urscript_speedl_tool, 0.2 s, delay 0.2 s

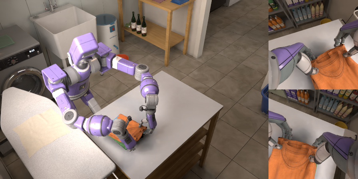R -73 1213 881, -15 80 58, 61 53 -59, 25, tips 15 30 123, 21 67 124, 4 74 125, -12 68 121. L 11 1213 970, -57 81 12, -61 -53 59, 32, tips 15 -23 124, 21 -70 125, 4 -70 125, -12 -70 121. Base. Camera 2102, -2 67 74, 100 3 0

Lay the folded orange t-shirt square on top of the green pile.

speedl(in_tool([0.012, 0.031, -0.018, -0.21, 0.00, -0.07]), a=5) # right
rq_move(189) # right
set_thumb([0.000, 0.000, 0.000]) # right
set_index([0.000, 0.000, 0.000]) # right
set_middle([0.000, 0.000, 0.000]) # right
set_ring([0.000, 0.000, 0.000]) # right
speedl(in_tool([-0.001, -0.033, -0.023, 0.21, 0.03, 0.09]), a=5) # left
rq_move(171) # left
set_thumb([0.000, 0.000, 0.000]) # left
set_index([0.000, 0.000, 0.000]) # left
set_middle([0.000, 0.000, 0.000]) # left
set_ring([0.000, 0.000, 0.000]) # left
set_base([0.000, 0.000, 0.00])
